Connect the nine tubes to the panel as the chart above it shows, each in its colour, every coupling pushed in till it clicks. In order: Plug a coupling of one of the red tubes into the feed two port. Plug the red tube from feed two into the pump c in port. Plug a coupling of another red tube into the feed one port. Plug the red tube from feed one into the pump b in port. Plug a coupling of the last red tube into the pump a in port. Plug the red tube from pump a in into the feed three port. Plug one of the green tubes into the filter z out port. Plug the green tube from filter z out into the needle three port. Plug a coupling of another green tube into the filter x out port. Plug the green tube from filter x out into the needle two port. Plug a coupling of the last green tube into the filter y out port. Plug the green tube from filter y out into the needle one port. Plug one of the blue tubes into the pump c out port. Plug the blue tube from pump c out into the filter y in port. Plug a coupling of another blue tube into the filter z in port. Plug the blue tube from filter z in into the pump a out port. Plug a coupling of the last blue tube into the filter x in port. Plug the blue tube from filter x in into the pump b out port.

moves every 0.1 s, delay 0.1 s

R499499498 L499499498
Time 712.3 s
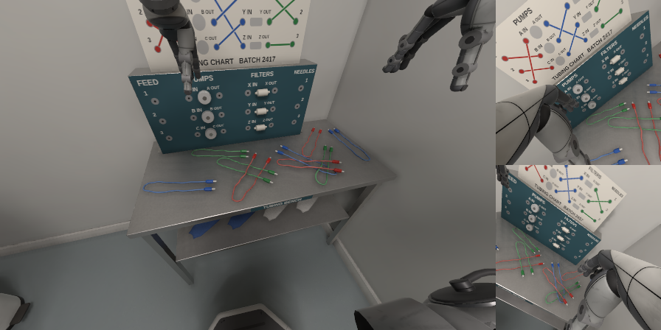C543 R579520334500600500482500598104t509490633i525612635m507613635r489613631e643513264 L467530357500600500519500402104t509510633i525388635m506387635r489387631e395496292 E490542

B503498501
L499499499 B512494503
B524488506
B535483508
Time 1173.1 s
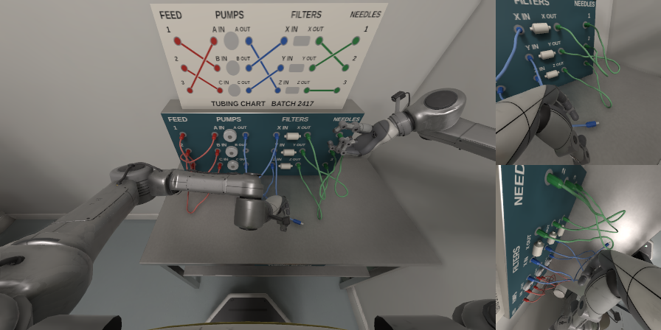C547 R565576351400501509501600499017t516527622i518574624m507547580r489544571e651551266 L540648319546587485471498404017t516473622i517426623m507453580r489457572e424597319 E500546

L505530509501500500500
L499520507
L498509503
hold
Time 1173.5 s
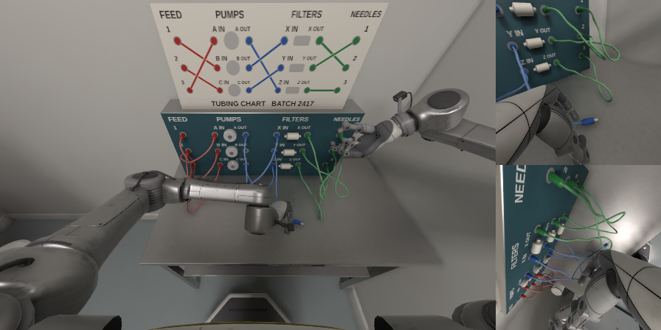C547 R565576350400500508500600500017t516527622i518574624m507547580r489544571e652551266 L543659322545588485470500405017t516473622i517426623m507453580r489457572e426601317 E500546

hold
L498500500
hold
hold
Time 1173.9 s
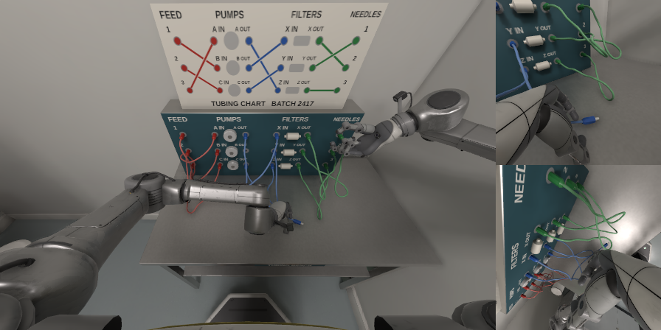C547 R565576350400500508500600500017t516527622i518574624m507547580r489544571e651551266 L542660322546588486470500404017t516473622i517426623m507453580r489457572e426601317 E500546

R498499499 L498499499
R497499499 L497499499
hold
hold
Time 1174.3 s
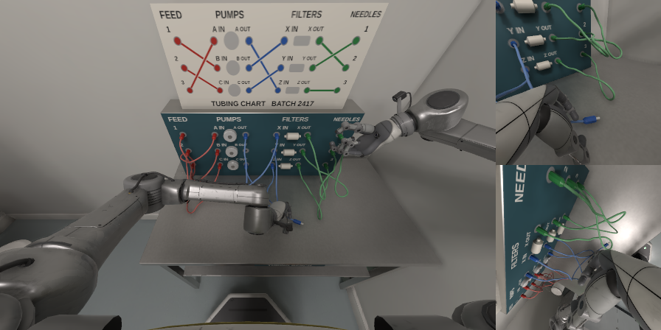C547 R565576350400500508500600500017t516527622i518574624m507547580r489544571e651551266 L542660322546588486470500404017t516473622i517426623m507453580r489457572e425601317 E500546

hold
L505501502
L512503505
L519506508
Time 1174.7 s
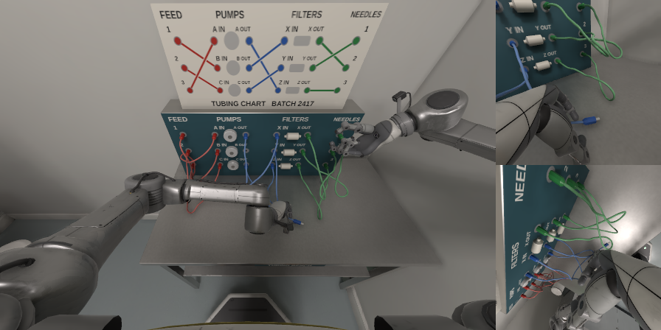C547 R565576350400500508500600500017t516527622i518574624m507547580r489544571e652551266 L544660323546588485470500404017t516473622i517426623m507453580r489457572e426601317 E500546

L522509511501499500500
L519512509
L513514505
L505514502
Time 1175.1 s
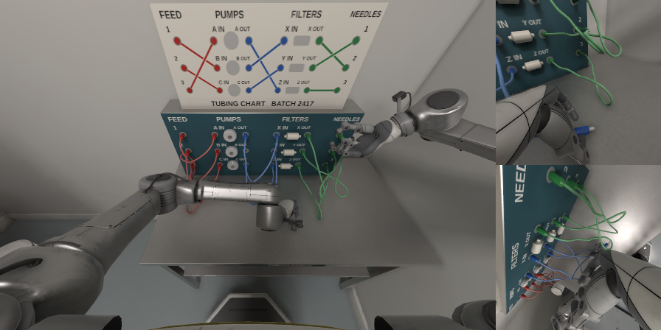C547 R565576350400500508500600500017t516527622i518574624m507547580r489544571e651551266 L552666327545588486471500404017t516473622i517426623m507453580r489457572e436603317 E500546

L500512500
L499509499
L499506499
L499503499
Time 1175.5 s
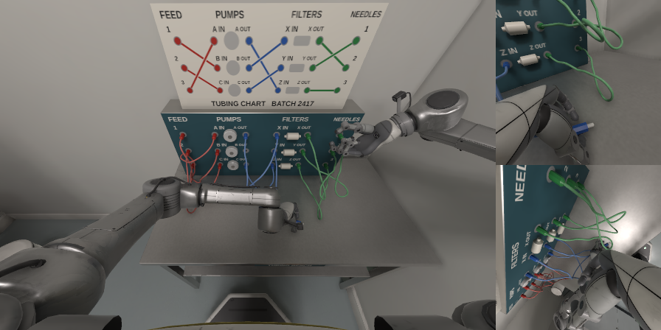C547 R565576350400500508500600500017t516527622i518574624m507547580r489544571e651551266 L553670328546588486471500404017t516473622i517426623m507453580r489457572e437605316 E500546

hold
hold
Lt500500501
Lt500499501i500501501
L500501498t501496501i501504501
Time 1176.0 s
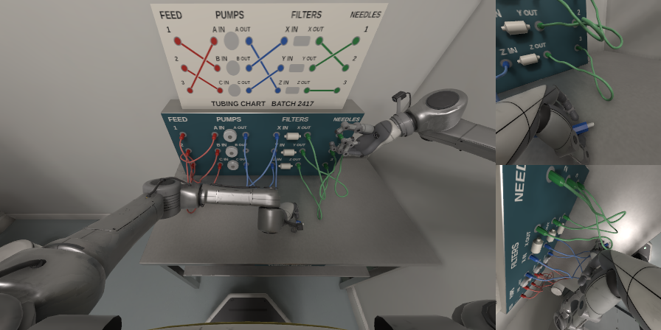C547 R565576351400500508500600500017t516527622i518574624m507547580r489544571e651551267 L553670328546588486471500404016t516472622i517426623m507453580r489457572e437605316 E500546

L501501498
L502501497t501495500i501505500
L501501497t501496500i500505500
Lt501496500i500505500
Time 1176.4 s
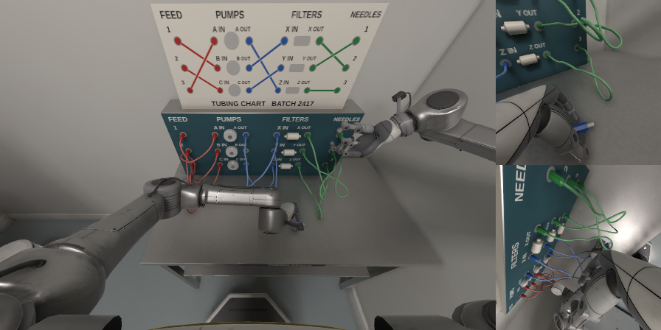C547 R565576351400500508500600500017t516527622i518574624m507547580r489544571e651551267 L553670327546588486471500404010t517468622i519431624m507453580r489457572e437605315 E500546

Lt501496500i500505500
Lt500501500i499500500
Lt500491497i501509496m500500498r500499498
Lt502482493i504518490m500500496r500500497
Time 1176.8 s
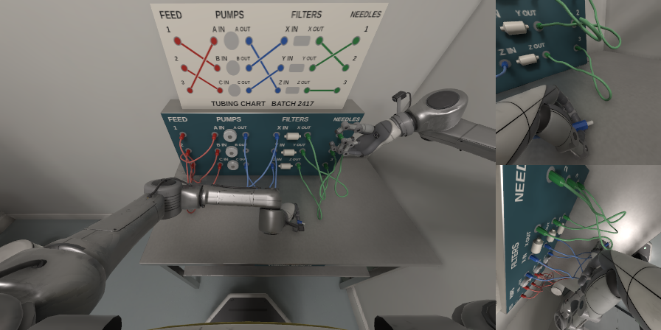C547 R565576351400500508500600500017t516527622i518574624m507547580r489544571e651551266 L554670327546588487471500404005t517465622i518434623m507453580r489457572e438606315 E500546

Lt503475490i505524486r500500497
Lt502479492i502521488m500500497r500500497
Lt501485495i498515492m500500497r500500497
Lt500491498i500511495m500500497r500500497
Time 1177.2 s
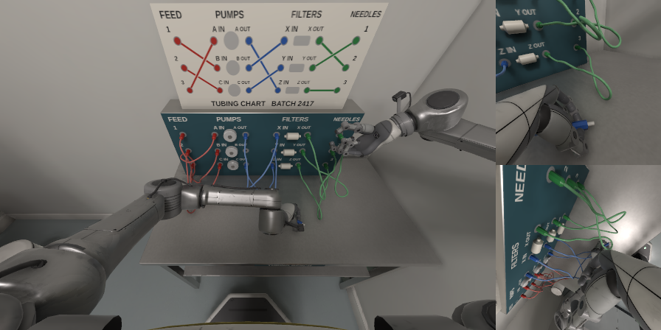C547 R565576350400500508500600500017t516527622i518574624m507547580r489544571e651551266 L553670327546588486471500404001t518462620i520436623m507453576r489456568e438606315 E500546

Lt500490498m500500497r500500497
L499500499t501487496i503514493m500500497r500499497
Lt501484495i503516492m500500497r500499497
L499499499t502481493i504519490m500500497r500499497
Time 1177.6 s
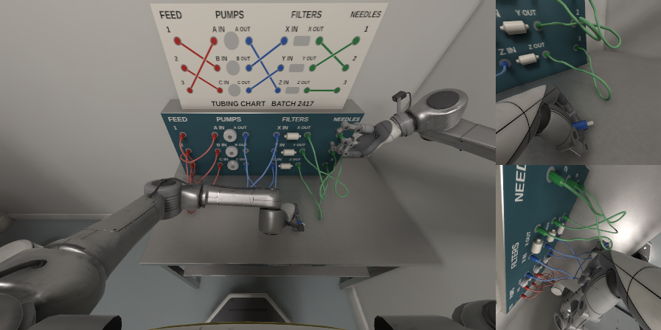C547 R565576351400500508500600500017t516527622i518574624m507547580r489544571e651551267 L553670327546588487471500404002t518463621i519436623m507453572r489456564e437606315 E500546

L499496497t502479492i504521488m500499497r500499498
L498493495498499499500t502477490i505523486
L496487488495498497500t502483493i504519489m500499498r500499499
L493482481493498494500t501488496i503514493m500499498r500499498
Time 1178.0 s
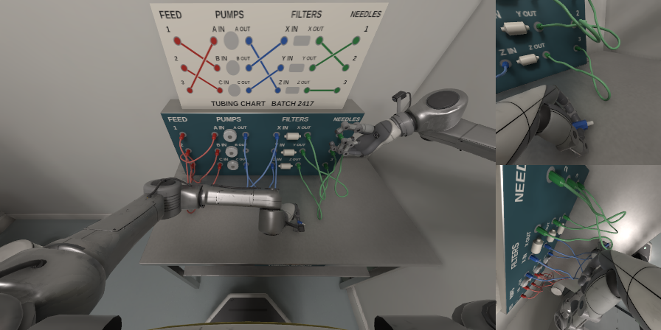C547 R565576350400500508500600500017t516527622i518574624m507547580r489544571e651551266 L553669326546588486472499404001t518462621i519436623m507452568r489455561e437605315 E500546

L486479474489497492500t500491498i502511495
L479480471485496491500t501488497i502514493r500499499
L471480471483495492500t501485495i502517491m500500501r500499500
L465480472483494493500t501482493i503520489
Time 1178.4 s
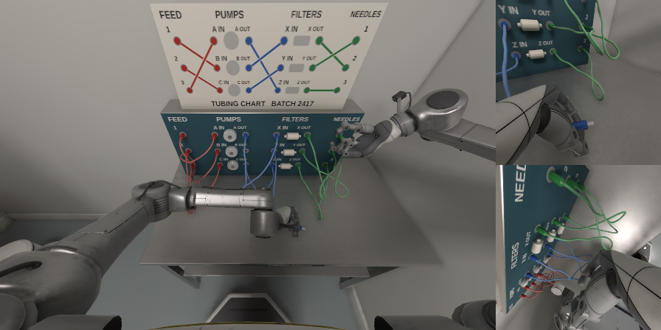C547 R565576350400500508500600500017t516527622i518574624m507547580r489544571e651551266 L549661316556579476476488404002t518462621i519436624m507451567r489454559e427607313 E500546

L461478477483492493500t502480492i504522488
L459476482483490492500t502478491i502524486
L456471489484487491500t503476490i503524484
L455468495486485490500t502476490
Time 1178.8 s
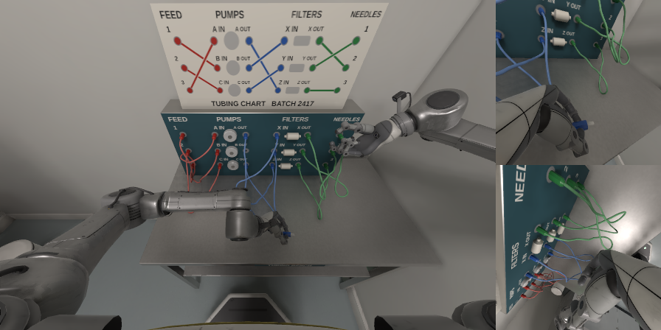C547 R565576350400500508500600500017t516527622i518574624m507547580r489544571e651551266 L534651306567566466485467407002t518462621i519436624m507451568r489453560e409608306 E500546

L454465499487484490500t502476490
L456463502486484489500t502476490
L461460506485485487500t502476490
L465457510483485485500t502477490
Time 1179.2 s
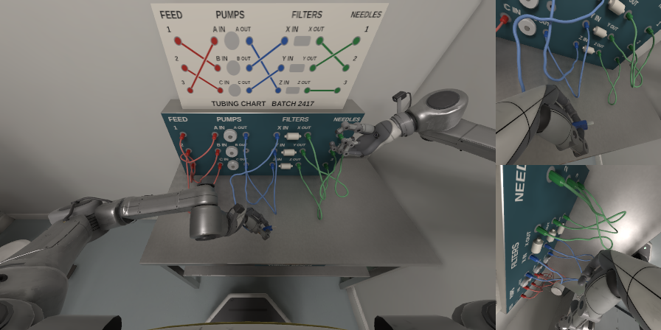C547 R565576351400500508500600500017t516527622i518574624m507547580r489544571e652551266 L516636306583549472500451413002t518461621i519436624m507451568r489453560e388605295 E500546

L469453514482486484500t502476490
L473452516481486483500t502477490
L475451518481486483500t502477491
L477453519483485484500t502477491
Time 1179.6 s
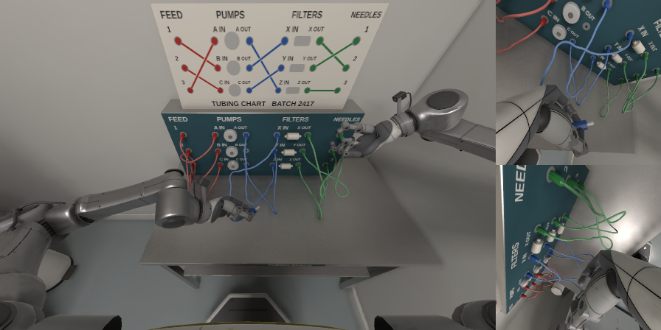C547 R565576351400500508500600500017t516527622i518574624m507547580r489544571e652551266 L503614312597520484503427431002t518461621i519436624m507451568r489453560e370593284 E500546

L480457521486484485500t502477491
L484462523488483486500t502476490
L486466524490482488500t502476490
L489471522491482490500t502476490
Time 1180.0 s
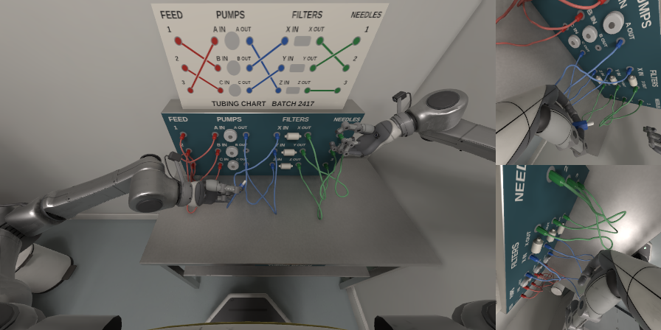C547 R565576351400500508500600500017t516527622i518574624m507547580r489544571e652551267 L495596323600499505502415448002t518461621i519436624m507451568r489453560e366589280 E500546

L492478517494486493500t502477490
L495486511496491495500t502477490
L497493505t502479492i505522487
Lt501485495i503517491m500500499
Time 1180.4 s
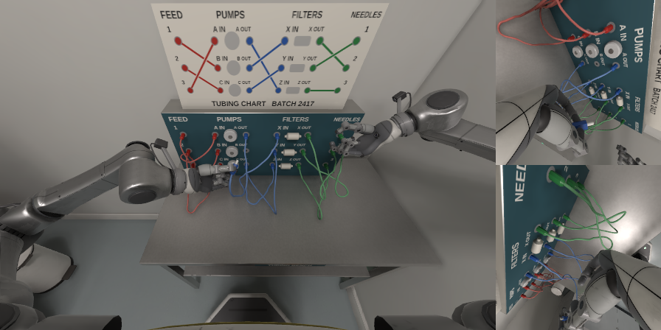C547 R565576351400500508500600500017t516527622i518574624m507547580r489544571e652551267 L492588330597491523502411455002t518461621i519436624m507451568r489453560e366591280 E500546

Lt500490498i502512494
Lt501490498
Lt501490497
Lt501490496m500500501
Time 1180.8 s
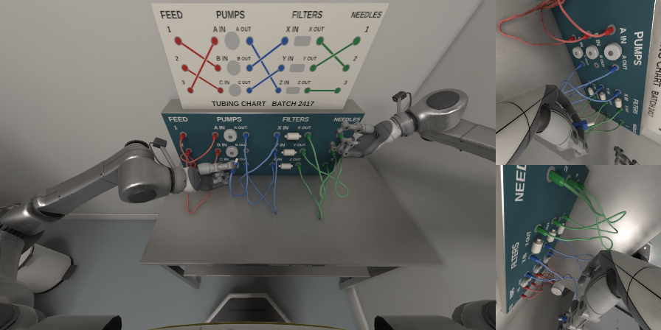C547 R565576351400500508500600500017t516527622i518574624m507547580r489544571e652551267 L492588330597491523502411455002t518462621i518436624m507451567r489453560e366591280 E500546

L500499498t501489496
Lt501489497
L500499498t501490497
Lt501490497
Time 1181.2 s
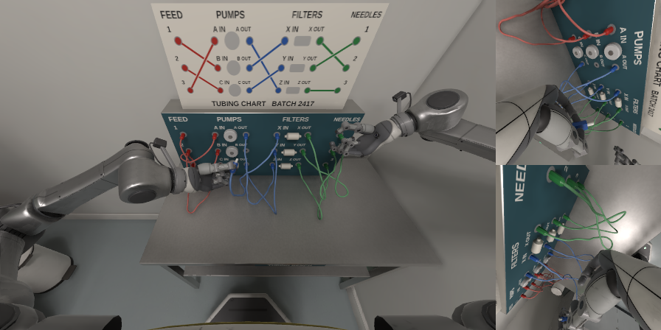C547 R565576351400500508500600500017t516527622i518574624m507547580r489544571e652551267 L492588330597491523502411455002t518462621i518436624m507451568r489453560e366591280 E500546

Lt501489497
Lt501489497
Lt501489497
Lt501489497
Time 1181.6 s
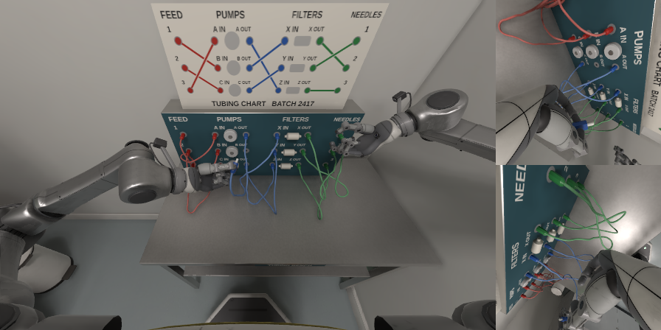C547 R565576351400500508500600500017t516527622i518574624m507547580r489544571e652551267 L492588330597491523502411455002t518462621i518436624m507451568r489453560e367591280 E500546

Lt501489497
Lt501489497
Lt501489497
Lt501489496
Lt501489496
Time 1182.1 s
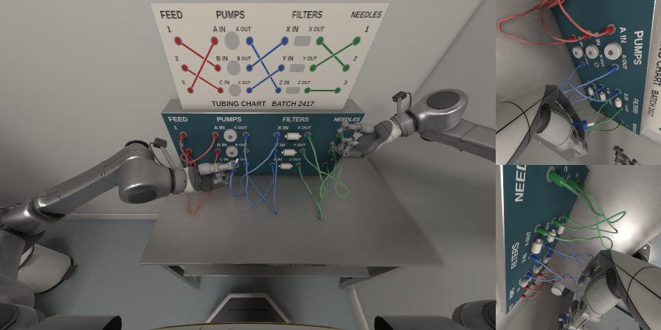C547 R565576351400500508500600500017t516527622i518574624m507547580r489544571e652551267 L492588330597491523502411455002t518462622i518436624m507451568r489453560e367591280 E500546

Lt501489497
Lt501489497
Lt501489497
Lt501489497
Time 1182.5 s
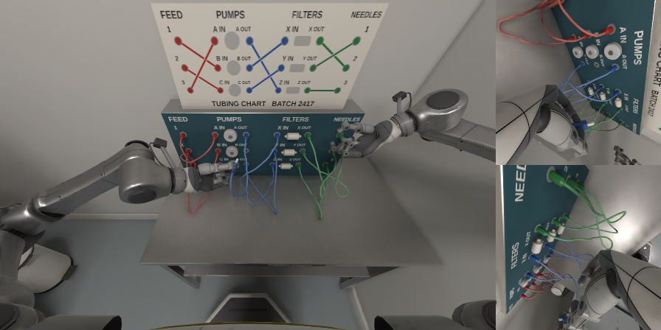C547 R565576351400500508500600500017t516527622i518574624m507547580r489544571e652551267 L492588330597491523502411455002t518462621i518436624m507451568r489453560e367591280 E500546

Lt501489497
Lt501489497
Lt501489496
Lt501489496
Lt501489497
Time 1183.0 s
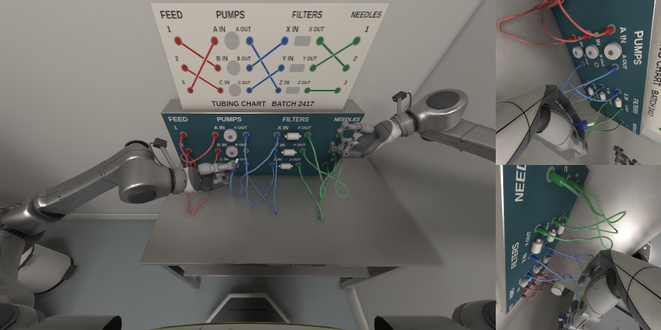C547 R565576351400500508500600500017t516527622i518574624m507547580r489544571e652551267 L492588330597491523502411455002t518462621i518436624m507451568r489453560e367591280 E500546

Lt501489497
Lt501489497
Lt501489497
Lt501489497
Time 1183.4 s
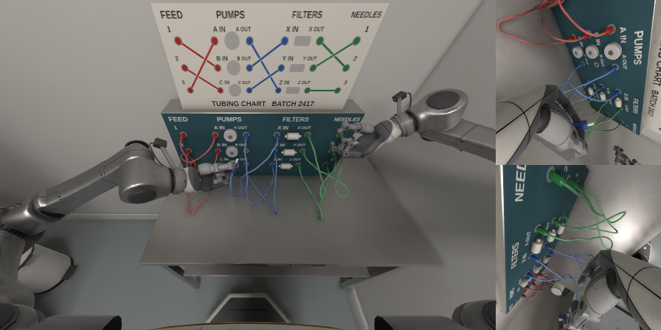C547 R565576351400500508500600500017t516527622i518574624m507547580r489544571e652551267 L492588330597491523502411455002t518462622i518436624m507451568r489453560e367591280 E500546

Lt501489497
Lt501489496
Lt501489496
Lt501489496
Lt501489497
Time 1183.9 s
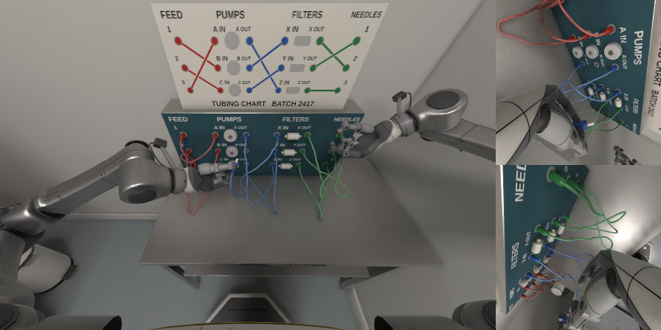C547 R565576351400500508500600500017t516527622i518574624m507547580r489544571e652551267 L492588330597491523502411455002t518462621i518436624m507451568r489453560e367591280 E500546

Lt501489497
Lt501489497
Lt501489497
Lt501489497
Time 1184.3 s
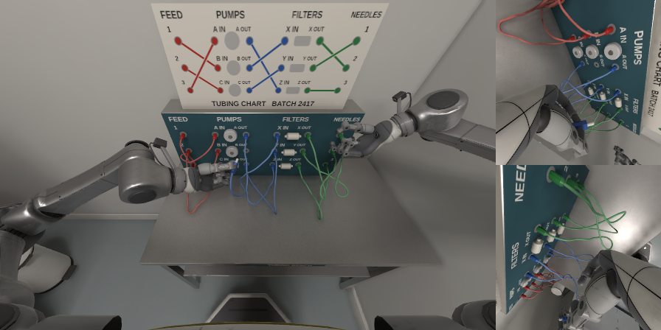C547 R565576351400500508500600500017t516527622i518574624m507547580r489544571e652551267 L492588330597491523502411455002t518462621i518436624m507451568r489453560e367591280 E500546

Lt501489497
Lt501489496
Lt501489496
Lt501489496
Lt501489497
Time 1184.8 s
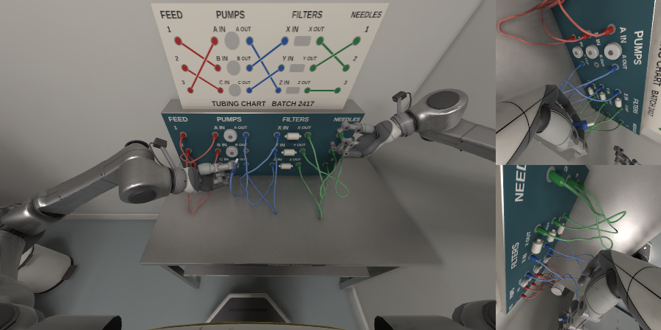C547 R565576351400500508500600500017t516527622i518574624m507547580r489544571e652551267 L492588330597491523502411455002t518462621i518436624m507451568r489453560e367591280 E500546

Lt501489497
Lt501489497
Lt501489497
Lt501489497
Lt501489496
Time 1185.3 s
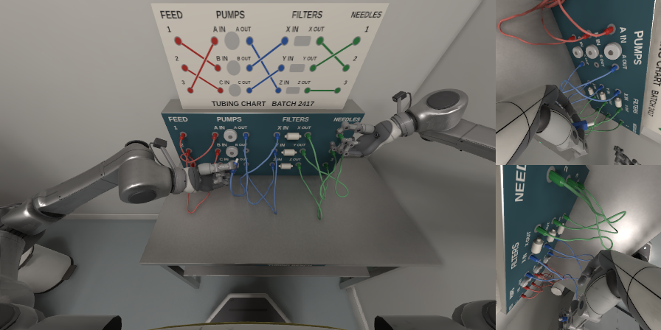C547 R565576351400500508500600500017t516527622i518574624m507547580r489544571e652551267 L492588330597491523502411455002t518462621i518436624m507451568r489453560e367591280 E500546

Lt501489496
Lt501489496
Lt501489497
Lt501489497
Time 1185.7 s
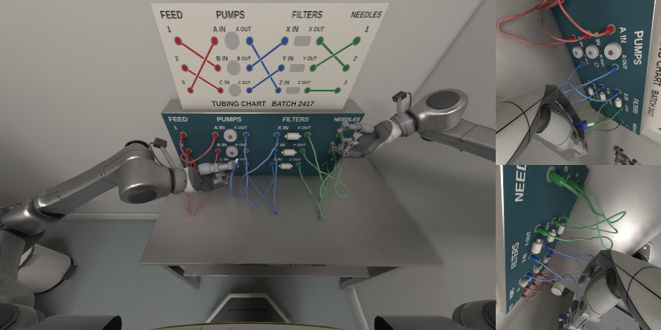C547 R565576351400500508500600500017t516527622i518574624m507547580r489544571e652551267 L492588330597491523502411455002t518462621i518436624m507451568r489453560e367591280 E500546

Lt501489497
Lt501489497
Lt501489496
Lt501489496
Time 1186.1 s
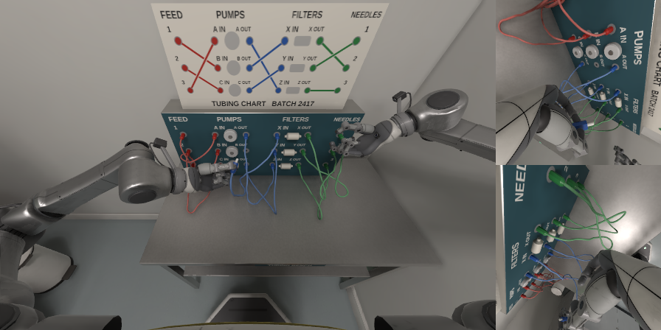C547 R565576351400500508500600500017t516527622i518574624m507547580r489544571e652551267 L492588330597491523502411455002t518462621i518436624m507451568r489453560e367591280 E500546

Lt501489496
Lt501489497
Lt501489497
Lt501489497
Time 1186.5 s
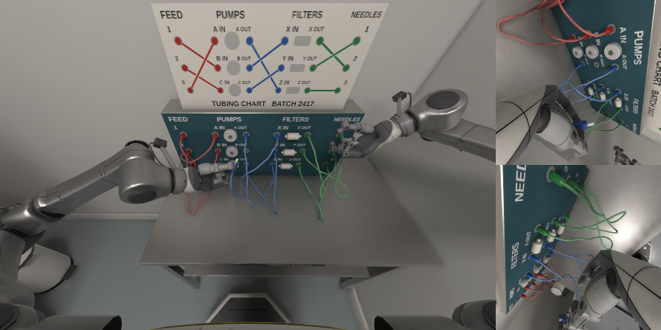C547 R565576351400500508500600500017t516527622i518574624m507547580r489544571e652551267 L492588330597491523502411455002t518462621i518436624m507451568r489453560e367591280 E500546

Lt501489497
Lt501489497
Lt501489496
Lt501489496
Lt501489496
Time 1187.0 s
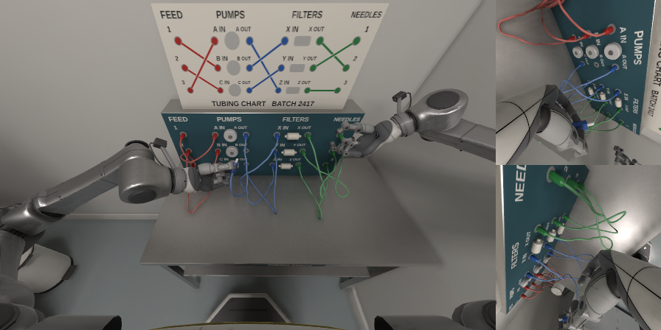C547 R565576351400500508500600500017t516527622i518574624m507547580r489544571e652551267 L492588330597491523502411455002t518462621i518436624m507451568r489453560e367591280 E500546

Lt501489497
Lt501489497
Lt501489497
Lt501489497
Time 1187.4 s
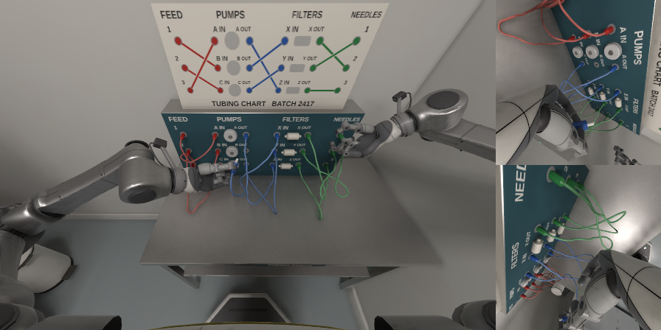C547 R565576351400500508500600500017t516527622i518574624m507547580r489544571e652551267 L492588330597491523502411455002t518462621i518436624m507451568r489453560e367591280 E500546

Lt501489497
Lt501489496
Lt501489496
Lt501489496
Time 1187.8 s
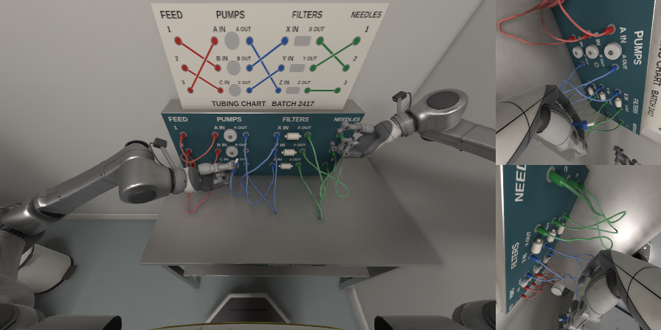C547 R565576351400500508500600500017t516527622i518574624m507547580r489544571e652551267 L492588330597491523502411455002t518462621i518436624m507451568r489453560e367591280 E500546

Lt501489497
Lt501489497
Lt501489497
Lt501489497
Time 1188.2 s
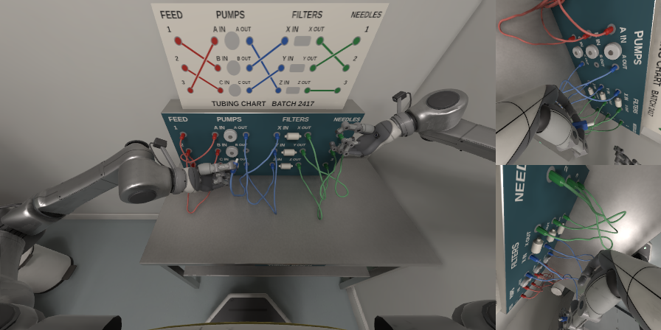C547 R565576351400500508500600500017t516527622i518574624m507547580r489544571e652551267 L492588330597491523502411455002t518462621i518436624m507451568r489453560e367591280 E500546

Lt501489496
Lt501489496
Lt501489496
Lt501489497
Lt501489497
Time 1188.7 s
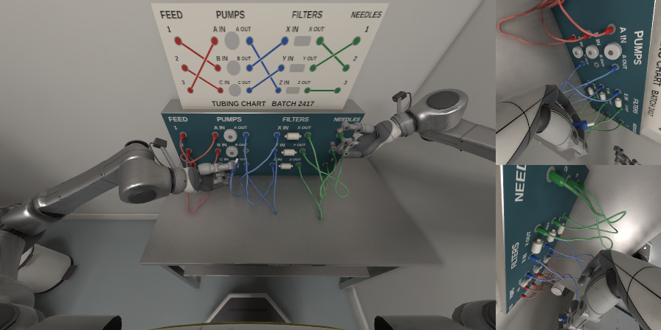C547 R565576351400500508500600500017t516527622i518574624m507547580r489544571e652551267 L492588330597491523502411455002t518462621i518436624m507451568r489453560e367591280 E500546

Lt501489497
Lt501489497
Lt501489496
Lt501489496
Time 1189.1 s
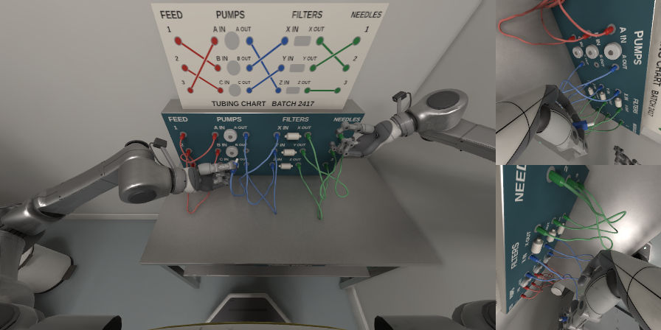C547 R565576351400500508500600500017t516527622i518574624m507547580r489544571e652551267 L492588330597491523502411455002t518462621i518436624m507451568r489453560e367591280 E500546

Lt501489496
Lt501489497
Lt501489497
Lt501489497
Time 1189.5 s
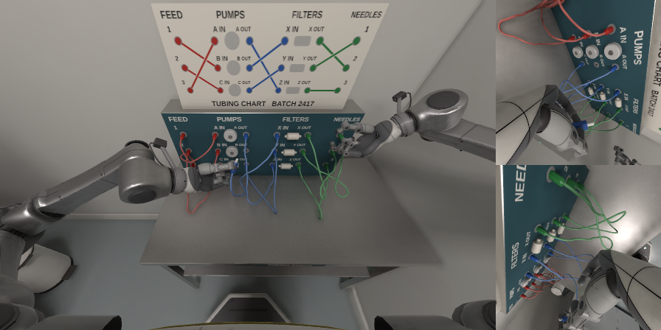C547 R565576351400500508500600500017t516527622i518574624m507547580r489544571e652551267 L492588330597491523502411455002t518462621i518436624m507451568r489453560e367591280 E500546

Lt501489497
Lt501489496
Lt501489496
Lt501489496
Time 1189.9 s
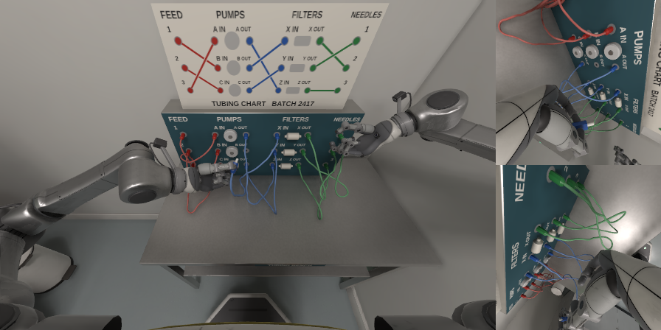C547 R565576351400500508500600500017t516527622i518574624m507547580r489544571e652551267 L492588330597491523502411455002t518462621i518436624m507451568r489453560e367591280 E500546

Lt501489497
Lt500489497
Lt501489497
Lt501489497
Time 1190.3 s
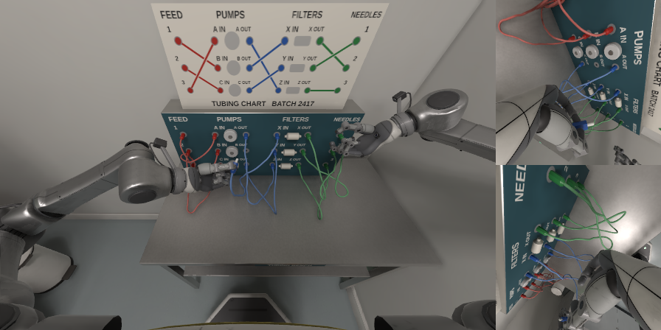C547 R565576351400500508500600500017t516527622i518574624m507547580r489544571e652551267 L492588330597491523502411455002t518462621i518436624m507451568r489453560e367591280 E500546

Lt501489496
Lt501489496
Lt501489496
Lt500489497
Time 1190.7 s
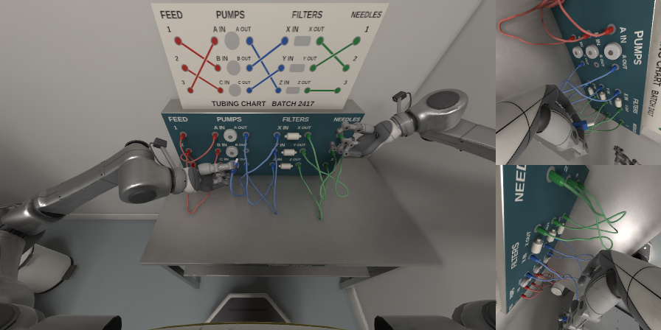C547 R565576351400500508500600500017t516527622i518574624m507547580r489544571e652551267 L492588330597491523502411455002t518462621i518436624m507451568r489453560e367591280 E500546

Lt500489497
Lt500489497
Lt501489496
Lt501489496
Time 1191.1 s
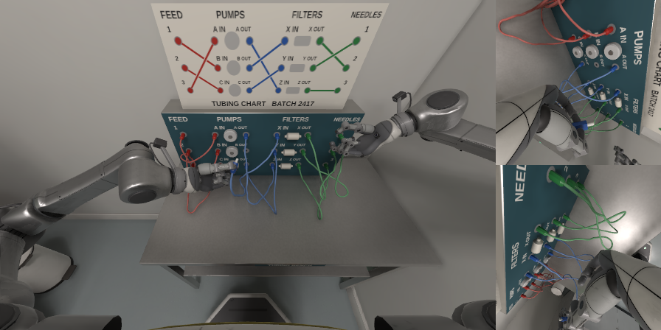C547 R565576351400500508500600500017t516527622i518574624m507547580r489544571e652551267 L492588330597491523502411455002t518462621i518436624m507451568r489453560e367591280 E500546

Lt501489496
Lt500489497
Lt500489497
Lt500489497
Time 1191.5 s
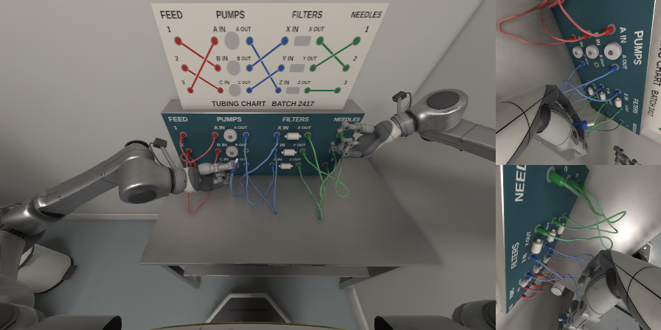C547 R565576351400500508500600500017t516527622i518574624m507547580r489544571e652551267 L492588330597491523502411455002t518462621i518436624m507451568r489453560e367591280 E500546

Lt500489497
Lt501489496
Lt501489496
Lt501489496
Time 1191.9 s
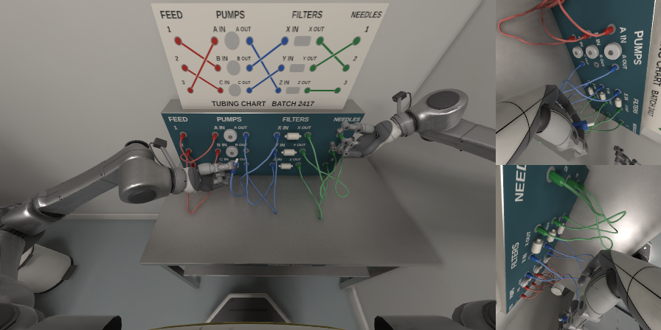C547 R565576351400500508500600500017t516527622i518574624m507547580r489544571e652551267 L492588330597491523502411455002t518462621i518436624m507451568r489453560e367591280 E500546

Lt500489497
Lt500489497
Lt500489497
Lt500489496
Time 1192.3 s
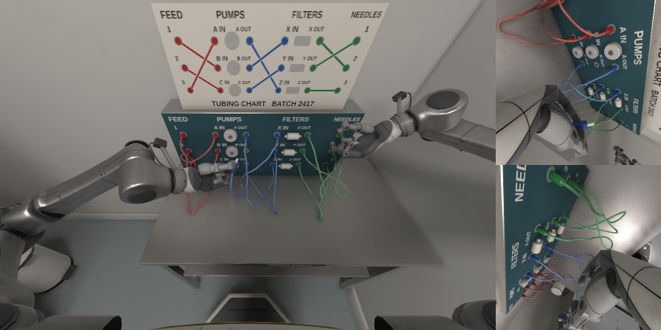C547 R565576351400500508500600500017t516527622i518574624m507547580r489544571e652551267 L492588330597491523502411455002t518462621i518436624m507451568r489453560e367591280 E500546

Lt500489496
Lt500489496
Lt500489497
Lt500489497
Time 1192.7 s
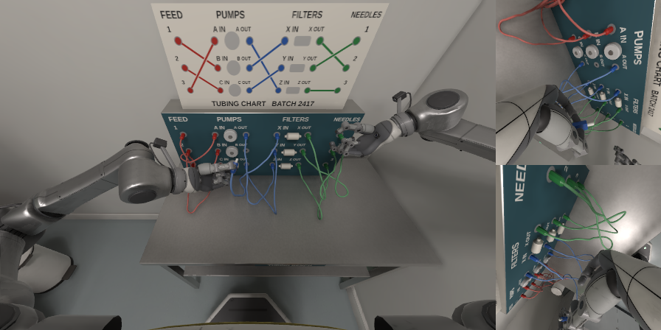C547 R565576351400500508500600500017t516527622i518574624m507547580r489544571e652551267 L492588330597491523502411455002t518462621i518436624m507451568r489453560e367591280 E500546

Lt500489497
Lt500489496
Lt500489496
Lt500489496
